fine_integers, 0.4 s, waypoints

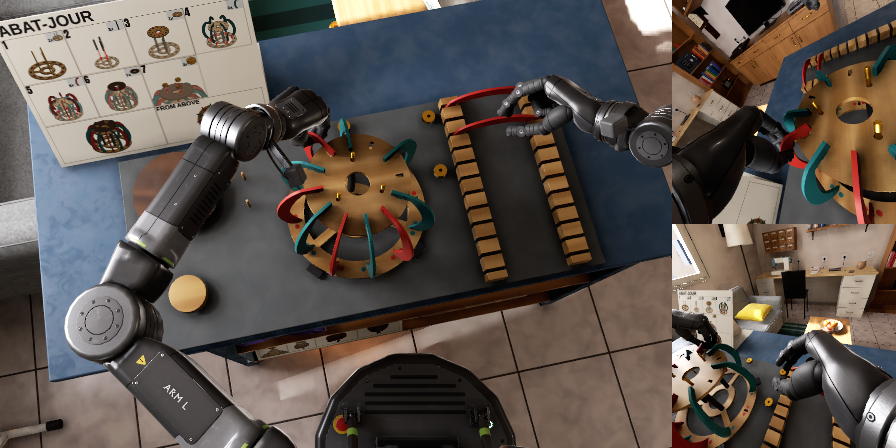R 563 -79 239, -10 70 -71, 97 24 10, 16, tips 15 31 125, 23 62 125, 6 62 125, -10 40 66, -21 39 59. L 568 237 165, 5 -9 -100, -69 72 -10, 0, tips 15 -37 124, 23 -52 126, 6 -52 126, -10 -43 56, -22 -42 51. Base. Camera 138 190 1165, 27 1 -96, 0 -100 -1
56319,-7854,23877,-14967,-19973,-7262,1576,1534,3146,12465,2325,6227,12542,602,6218,12512,-1007,4021,6608,-2111,3917,5933,56829,23660,16469,-11693,28965,-1545,0,1472,-3739,12436,2325,-5197,12566,588,-5232,12564,-1011,-4345,5577,-2182,-4161,5089,0,0,0

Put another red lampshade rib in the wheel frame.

56316,-7852,23876,-14966,-19970,-7261,1565,1536,3134,12467,2323,6231,12540,600,6222,12509,-1021,4043,6557,-2157,3943,5954,56840,23733,17064,-11698,28965,-1544,0,1776,-5554,11740,2089,-4176,12152,538,-4306,12057,-1024,-4374,5557,-2128,-4116,5176,13,3,-4
